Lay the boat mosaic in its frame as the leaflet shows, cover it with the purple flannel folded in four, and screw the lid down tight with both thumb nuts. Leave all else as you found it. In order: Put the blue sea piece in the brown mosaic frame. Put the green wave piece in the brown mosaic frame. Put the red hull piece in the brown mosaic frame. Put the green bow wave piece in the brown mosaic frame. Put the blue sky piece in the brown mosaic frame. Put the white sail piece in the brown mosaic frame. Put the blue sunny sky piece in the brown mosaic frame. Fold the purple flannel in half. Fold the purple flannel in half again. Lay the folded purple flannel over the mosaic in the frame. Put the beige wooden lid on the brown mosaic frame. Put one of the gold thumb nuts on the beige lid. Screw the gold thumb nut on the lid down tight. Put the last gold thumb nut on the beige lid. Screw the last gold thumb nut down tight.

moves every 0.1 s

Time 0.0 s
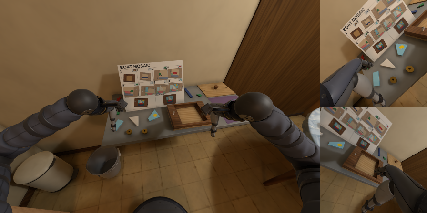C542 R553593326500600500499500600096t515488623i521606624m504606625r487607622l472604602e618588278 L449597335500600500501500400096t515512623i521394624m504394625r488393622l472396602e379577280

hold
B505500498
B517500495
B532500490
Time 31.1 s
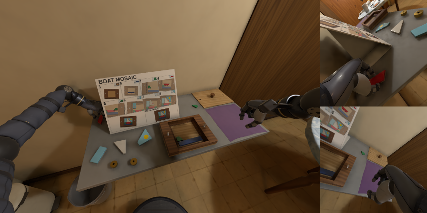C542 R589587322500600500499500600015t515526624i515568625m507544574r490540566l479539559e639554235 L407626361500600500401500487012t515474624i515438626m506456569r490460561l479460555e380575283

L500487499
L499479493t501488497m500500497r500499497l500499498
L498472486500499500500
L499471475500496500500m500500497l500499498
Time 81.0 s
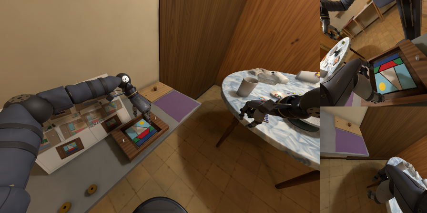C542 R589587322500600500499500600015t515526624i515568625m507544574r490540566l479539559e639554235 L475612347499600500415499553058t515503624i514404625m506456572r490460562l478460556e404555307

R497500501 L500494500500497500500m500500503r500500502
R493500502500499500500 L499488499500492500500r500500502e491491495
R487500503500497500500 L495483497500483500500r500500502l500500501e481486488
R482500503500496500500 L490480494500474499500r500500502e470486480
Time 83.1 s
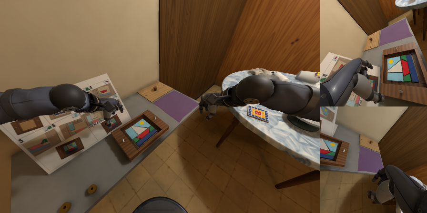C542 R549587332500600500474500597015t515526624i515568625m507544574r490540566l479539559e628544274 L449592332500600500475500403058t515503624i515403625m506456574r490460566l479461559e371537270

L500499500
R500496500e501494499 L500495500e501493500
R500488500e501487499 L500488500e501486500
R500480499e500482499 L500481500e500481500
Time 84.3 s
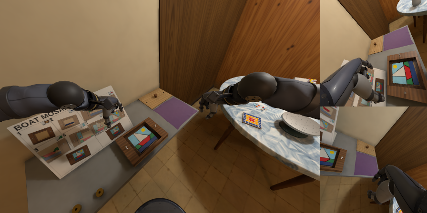C542 R549585332500600500474500597015t515526624i515568625m507544574r490540566l479539559e628544273 L449590332500600500475500403058t515503624i515403625m506456574r490460566l479461559e371537270

R500489500e501483499 L500488500e500484501
R500496500
hold
hold
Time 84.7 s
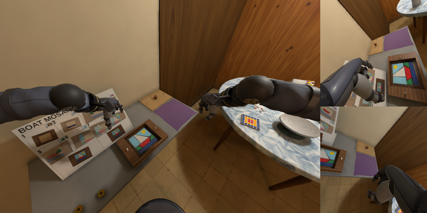C542 R549587332500600500474500597015t515526624i515568625m507544574r490540566l479539559e629543273 L449592331500600500475500403058t515503624i515403625m506456574r490460566l479461559e371536270

hold
hold
B500500499
B500500493
B500500482
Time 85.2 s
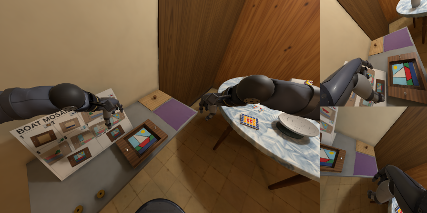C542 R549586332500600500474500597015t515526624i515568625m507544574r490540566l479539559e628543274 L449591332500600500475500403058t515503624i515403625m506456574r490460566l479461559e371536269

B500500470
L502499500 B500500459
R502500499 B500500450
B500500442
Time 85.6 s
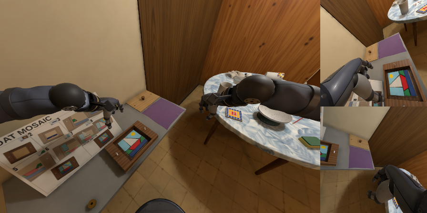C542 R549586332500600500474500597015t515526624i515568625m507544574r490540566l479539559e629543273 L449591332500600500475500403058t515503624i515403625m506456574r490460566l479461559e371536270

L501500500 B500500436
B500500430
B500500426
B500500423
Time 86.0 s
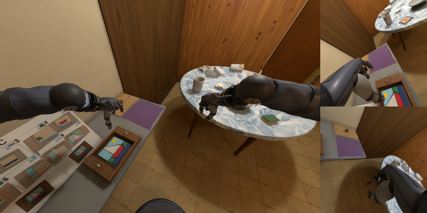C542 R549586332500600500474500597015t515526624i515568625m507544574r490540566l479539559e627543277 L449591332500600500475500403058t515503624i515403625m506456574r490460566l479461559e370536266

R501499499 B500500423
B500500424
L500500500 B500500426
R500500500 B500500430
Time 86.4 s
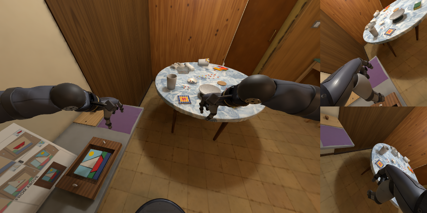C542 R549586332500600500474500597015t515526624i515568625m507544574r490540566l479539559e627543276 L449591332500600500475500403058t515503624i515403625m506456574r490460566l479461559e370536267

B500500437
B500500444
R499500500 B500500452
L499499499 B500500462
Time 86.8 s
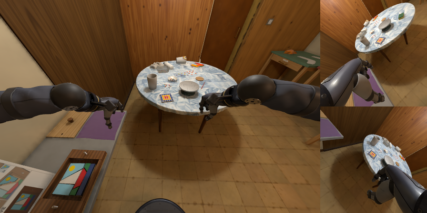C542 R549586332500600500474500597015t515526624i515568625m507544574r490540566l479539559e628543275 L449591332500600500475500403058t515503624i515403625m506456574r490460566l479461559e370536269

B500500472
R498499500 L498500500 B500500483
L498500500 B501500494
B506500500
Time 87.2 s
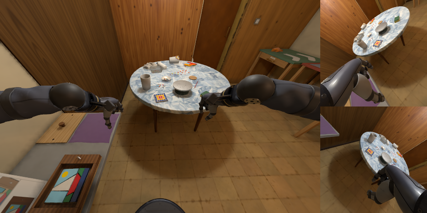C542 R549586332500600500474500597015t515526624i515568625m507544574r490540566l479539559e628543273 L449591332500600500475500403058t515503624i515403625m506456574r490460566l479461559e371536270

B515500501
B525500501
R500502504 B534500500
B543500500
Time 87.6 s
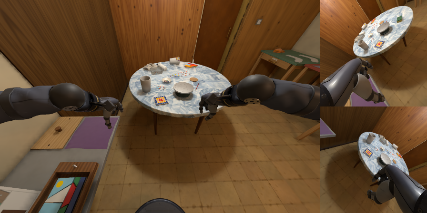C542 R549586332500600500474500597015t515526624i515568625m507544574r490540566l479539559e628543271 L449591332500600501475501403058t515503624i515403625m506456574r490460566l479461559e371536268

B551500500
B557500500
L500501501 B561500500
B565500500
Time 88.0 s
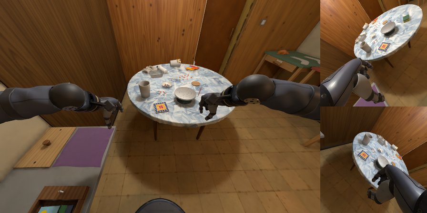C542 R549586332500600500474500597015t515526624i515568625m507544574r490540566l479539559e629543270 L449591332500600500475500403058t515503624i515403625m506456574r490460566l479461559e371536267

B567500500
B567500500
B566500501
B563500501
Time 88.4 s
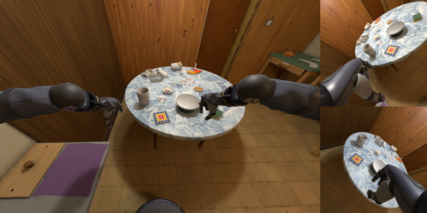C542 R549586332500600500474501597015t515526624i515568625m507544574r490540566l479539559e629543269 L449591331500600500475500403058t515503624i515403625m506456574r490460566l479461559e371536266

B558500500
B553500500
B546500500
B538500500
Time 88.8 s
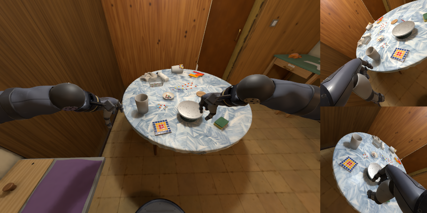C543 R549586332500600499474501597015t515526624i515568625m507544574r490540566l479539559e628543270 L449592331500600500475500403058t515503624i515403625m506456574r490460566l479461559e371536267

B529500500
B519500500
B509500500
B502500503
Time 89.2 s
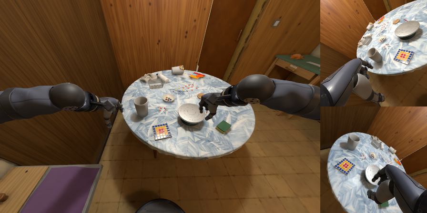C543 R549586332500600499474501597015t515526624i515568625m507544574r490540566l479539559e628543272 L449592331500600500475500403058t515503624i515403625m506456574r490460566l479461559e371536269

B499500511
B499500521
L498500500 B500500531
R498501502500499500500 B500500540
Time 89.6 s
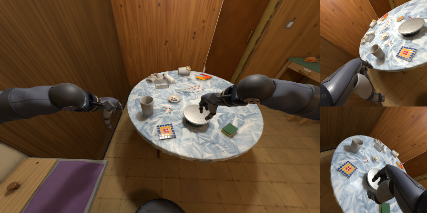C542 R549586332500600500474500596015t515526624i515568625m507544574r490540566l479539559e629543271 L449591331500600500475500403058t515503624i515403625m506456574r490460566l479461559e371536272

B500500549
B500500556
B500500563
B500500568
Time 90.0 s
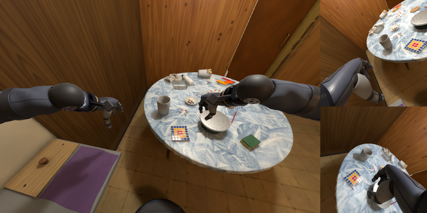C542 R549586332500600500473500596015t515526624i515568625m507544574r490540566l479539559e630543270 L449591331500600500475500403058t515503624i515403625m506456574r490460566l479461559e372537273

L499500500 B500500573
R499500500 B500500576
B500500578
L500500499500499500500 B500500579
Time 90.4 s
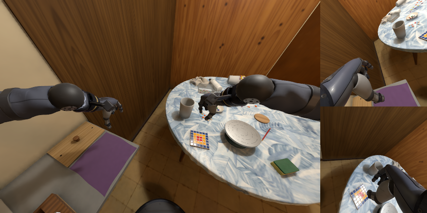C542 R549586332500600500473500596015t515526624i515568625m507544574r490540566l479539559e628543273 L449591331500600500475500403058t515503624i515403625m506456574r490460566l479461559e371537269

B500500579
B500500578
B500500574
B500500570
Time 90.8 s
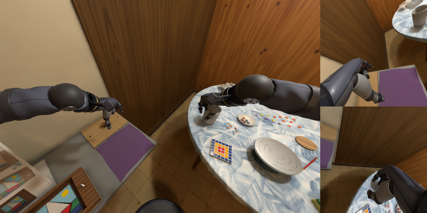C542 R549586332500600500473500596015t515526624i515568625m507544574r490540566l479539559e630543270 L449591331500600500476500403058t515503624i515403625m506456574r490460566l479461559e372537273

B500500565
B500500559
B500500551
B500500542
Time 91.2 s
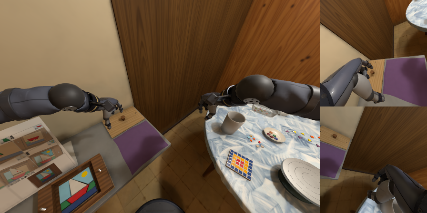C542 R549586332500600500473500596015t515526624i515568625m507544574r490540566l479539559e630543271 L449591331500600500476500403058t515503624i515403625m506456574r490460566l479461559e372537272

B500500534
L501500500500501500500 B500500525
R502500500 B500500515
R502500499 L502499501
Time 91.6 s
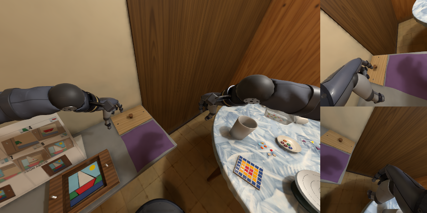C542 R549586332500600500473500596015t515526624i515568625m507544574r490540566l479539559e629543273 L449591331500600500475500403058t515503624i515403625m506456574r490460566l479461559e371537270

hold
R501500500 L501500500
hold
hold
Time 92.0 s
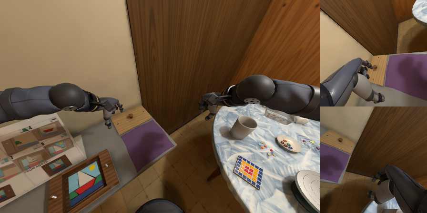C542 R549586332500600500473500596015t515526624i515568625m507544574r490540566l479539559e629543273 L449591332500600500475500403058t515503624i515403625m506456574r490460566l479461559e371536270

hold
Lm500500501
Lt500503500i502497500m499499514
Lt500506500i505494500m498487535
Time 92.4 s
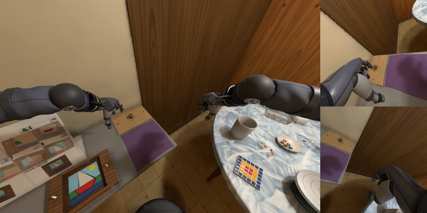C542 R549586332500600500473500596015t515526624i515568625m507544574r490540566l479539559e629543273 L449591332500600500475500403060t515505624i516401625m506457583r490460566l479461559e371537270

Lt500508499i506494500m499456547
Lt500506499i506494499m501446535
Li504497499m502453515
Lm502475501
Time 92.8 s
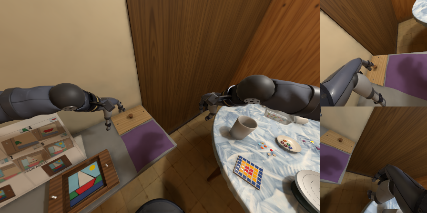C542 R549586332500600500473500596015t515526624i515568625m507544574r490540566l479539559e629543273 L449591332500600500475500403096t515512623i523396625m506401626r490460566l479461559e371537270

Lm500489500
hold
Rt500498501i500502501m500500501 Lm500498500
Rt499490502i500512502m499501512
Rt499477502i502524502m498512534
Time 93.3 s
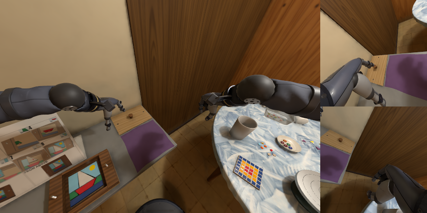C542 R549586332500600500473500596020t515523625i515572626m506543577r490540566l479539559e629543273 L449591332500600500475500403096t515512623i524397625m506394625r490460566l479461559e371537270

Rt500470500i506531499m497545547
Rt501474498m498558537
Rt501483497i506513497m502544516
Rm503523501
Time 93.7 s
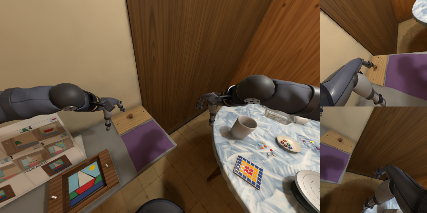C542 R549586332500600500473500596093t515491624i521602626m504596626r490540566l479539559e629543273 L449591332500600500475500403096t515512623i524397625m506394625r490460566l479461559e371537270

Ri502504499m502510499
Rt500501500i501499500m501501499 Li500499500m500501500
R497503501500499500500t500510501i500490501m500489500 L501503499500499500500t500492501i500508500m500509500
R492509503500497500500t500516501i500488500 L501507498500497500500t500489501i500511500m500512500
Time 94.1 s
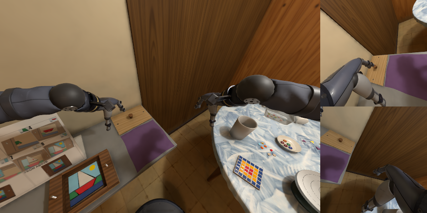C542 R548587332500600500473500596094t515491624i523601626m506600625r490540566l479539559e628543274 L449592332500600500475500403096t515510624i524399626m506396625r490460566l479461559e371537270

R482518507500495500500t500514500m500487500 L502514497500494500500t500486501i500511500m500512500
R473528511500492500500t499512500i500491499m500488500 L504522496500491500500t500488500i500511500m500512500
R466535514500490500500t499514500i500488500m500488500 L505531495500488500500t500488500i500512500m500512500
R463538515500488500500t500514500i500487500m500488500 L506537493500486500500t500487500i500511500m500512500
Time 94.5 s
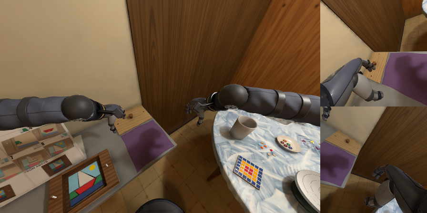C542 R538598337500600499462501592061t515509624i523586625m506584625r490540566l479539559e622547284 L451601330500600500488500401065t515494624i523415626m506412625r490460566l479461559e373539275

R462539515501488501500t500505500m500497500e474514532 L507540492500484500500t500488500i500511500m500512500e517511528
R462539515501488501500t501503500i500499500m500498500r500500499 L508541492500483500500t500491500i500505500m500505500e519513531
R462539515501488500500t500501500i500497500m500496500r499500500 L508541491500484500500t500498500i500504500m500505500e522517531
R461540515501488500500t500503500i500496500r499500500 L507541491500484500500t500498500m500503500
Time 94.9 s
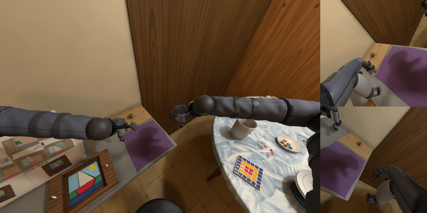C542 R521615343500600500445501584047t515517624i523579625m506578625r490540566l479539559e610553298 L454619326500600500513500401044t515482624i523424626m506422625r490460566l479461559e381545288

R461540515500488501500t500502500i500498500m500499500r500501500 L506539493500484500500i500503500
R462539515500488501500t500507499i500496500m500498499r500500498l500501499 L506538493500485500500t500493499i500505499m500504499r500500497l500500498
R467537513501490500500t500501500i500499500m500499500r501500500l500501500 L505534494500489500500t500498500i500501500m500501500r499500500l500500501
R474535510501492500500t500504500i500497500m500496500r500500499l500500499e472518513 L503527496500493500500t500501500i500498500r500500501l500500501e513518510
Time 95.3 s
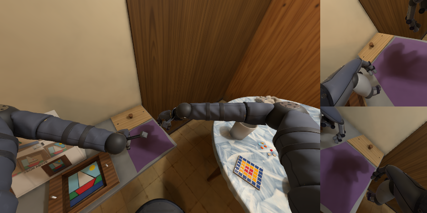C542 R505633349501600499432501573038t515522624i523574625m506574625r490540565l479539559e595563307 L457636323500600500534500406036t515478624i523428625m506427625r490460565l479461558e390558297

R483528506501495501500t500498500i501500500m500500501r500500501l500500501e481513508 L502519497500495500500t500502500i500497500e510511507
R492518503501497501500t500498500e490510503 L501511498
R498509501i500501500 L501506499
R500503501
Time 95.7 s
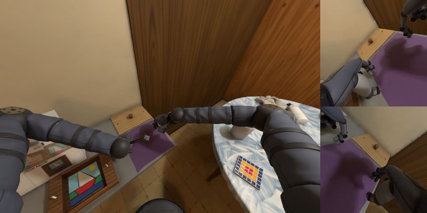C542 R500642351500600500428500569039t515520624i524574625m506574626r490540566l478539560e589568309 L457642322500600500538500407039t515480624i523426625m506426625r490460566l479461560e393561299

L500500500
hold
hold
R501503500 L500503500
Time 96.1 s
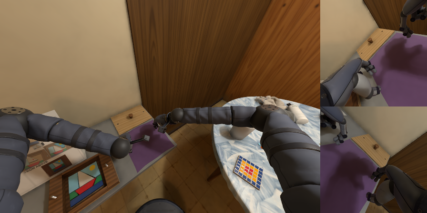C542 R500642351500600500428500569040t515519624i523574625m506574626r490540566l478539560e589568309 L457642322500600500538500407039t515480624i523425625m506426625r490460566l479461560e393561299

R501509500 L501508500
R501513501 L501513500
R501515501 L501515500
R501513500 L500512500
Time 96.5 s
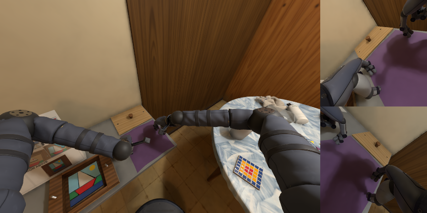C542 R500648352500600500428500569040t515519624i523574625m506574626r490540566l478539560e589571309 L457648323500600500538500407039t515480624i523425625m506426625r490460566l479461560e394564299

R500508500 L500508500
R500504500 L500504500
R500501500
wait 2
R500501500t500505500i500496500m500494499 L500502500t500496500i500504500m500505500
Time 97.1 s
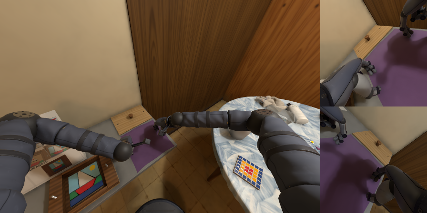C542 R500649352500600500428500569040t515519624i523574625m506574626r490540566l478539560e588572309 L457649323500600500538500407039t515480624i523425625m506426625r490460566l479461560e394566300

R500503500 L500503500
Ri500496500m500495500 Lt500496500i500504500
Rt500504500i500496500m500496500 Lt500496500i500504500m500504500
Ri500496500m500496500 Li500504500m500504500
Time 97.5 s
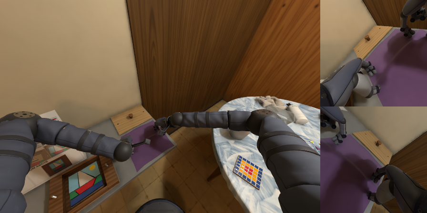C542 R500650352500600500428500569031t515523624i524570625m506568625r490540566l478539560e588573309 L457650323500600501538501407031t515477624i523430625m506431625r490460566l479461560e394566300

Rt500504500i500495500m500495500 Lt500496500i500504500m500504500
Rt500504500i500495500m500496500 L499503500t500496500i500504500m500504500
Rt500504500i500495500m500496500 Lt500496500i500504500m500504500
Rt500504500i500495500m500495500 Lt500495500i500504500m500504500
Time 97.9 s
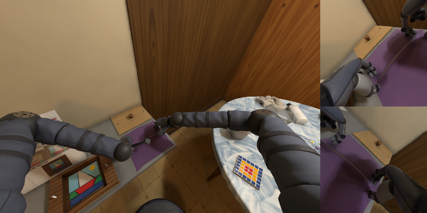C542 R500650352500600500428500569022t515527624i524565625m506563625r490540566l478539560e588573309 L458649323500600501538500407024t515475624i524435625m506436625r490460566l479461560e394566300

Rt500504500i500495500 Li500504500m500505500
Rt500505500i500494500m500495500 Lt500495500i500504500m500505500
Rt500505500i500494500m500495500 Lt500494500i500505500m500505500
Rt500505500i499494500m500495500 Li500505500m500505500
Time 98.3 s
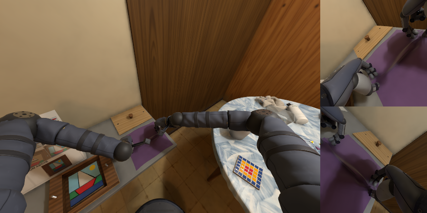C542 R500649352500600500428499569012t515531624i524559626m506557625r490540566l478539560e588573309 L458649323501600501538500407015t515471625i524440625m507441625r490460566l479461560e394566300

Rt500505500i499493499m500495500 Lt500494500i500505500m500505500
Rt500505500i499493499m500495500 Lt500494500i500505500m500505500
Rt500505500i500493499m500495500 Lt500494500i500505500m500506500
Rt500506500i500494500m500494500 Lt500493500i500506500m500506500
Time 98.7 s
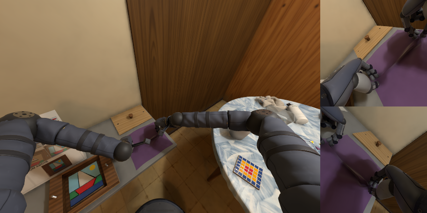C542 R500649352500600500428499569003t515535625i524553626m506552626r490540566l478539560e588573309 L458649323501600500538500407006t515466625i524445626m507446626r490460566l479461560e394566300

Rt500507499i500494499m500494499 Lt500492499i500506499m500506499
R501500500t501506498i499498499m500497498 L499501500t500491499i500506499m499506499
R501496500t501512496i498495498m499494497r500500499l501500499 L499497499t500491499i499503499m499502499
R501490501t502517495i497493497m499492496r500500497l501500497 L499491500t501489497i498504499m499505498r500500499l500500499e500492501
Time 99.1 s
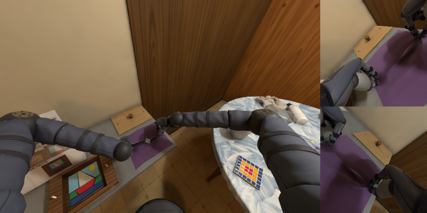C542 R500649352500600500428500569000t515537625i523548625m507550626r490540566l479539559e589572309 L457648322500600500538500407000t515463626i525449626m506449626r490460566l479461560e394566299

R500485500t502517495 L500486500t501484494i497507497m499508496r500500497l501500497
R500484499i499496499r500500497l501500497 L500484500t502481493i498507497m499509495
R500485500m498493497r500500497l501500498 L500485500m499508496r500500497l501499497
R500491500l500500498 L500491500r500500497l501500497
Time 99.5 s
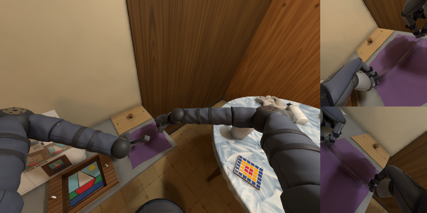C542 R500642352500600500428500569000t515541624i523547625m507548626r490540562l479539556e590568309 L457642323500600500538500407000t515462626i524450625m506451625r490460563l479461557e393561299

Rt501505499i500500499m499500499r500500497l500500498 Lr500500497
Rt501506498m501500498r500501498l500501499 Lr500500497l500500498
Rt501507497i499499499m501499498r500501499 Lr500500497l500500498
Rt501505499i499499500m500499499r500501499l500501499 Ll500500498
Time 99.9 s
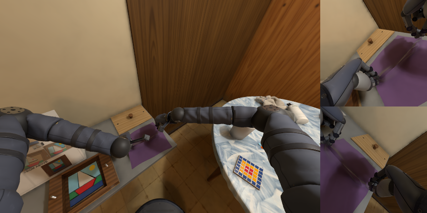C542 R500641352500600500428500569000t515542624i524550625m506550625r490541560l479540554e590568309 L457641323500600500538500407000t515462626i524450625m505452625r491460560l479460554e393561299

R500499500t501504499r500501500 Lr500499497l500499498
R499496501l500500501e500494501 L500496501
R499492502t501503499r500500501 L499491502
R498485503r500500501 L498484503r499499499l500499499
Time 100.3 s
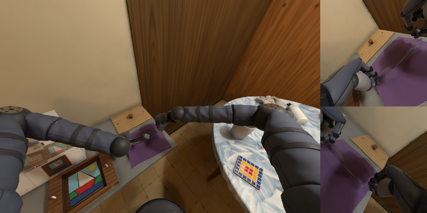C542 R500640352500600500428500569000t515542624i523550626m506550625r490541560l479540554e590566309 L457640323500600500538500407000t515462626i524450625m505452625r491459557l479460552e392560299

R497478504r500500501 L497479504
R496474505r500500501 L496475505r499499499l500499499e493483495
R494474507l500499501e498490502 L495475507r500498499e493481494
R491477512e491486505 L492477513
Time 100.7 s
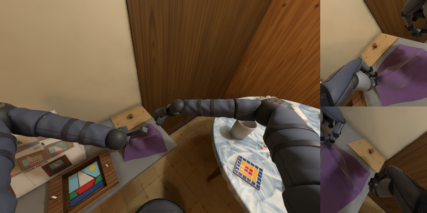C542 R498629355500600500428500569000t515542624i523550625m506550625r490541561l478540555e589561311 L455630326500600500538500407000t515462626i524450625m505452625r490458556l478458551e389553297

R489480516e486485507 L489479517
R486481521l501500500e481489508 L486481520
R484484522e481493507 L484484522
R485485521 L485485522
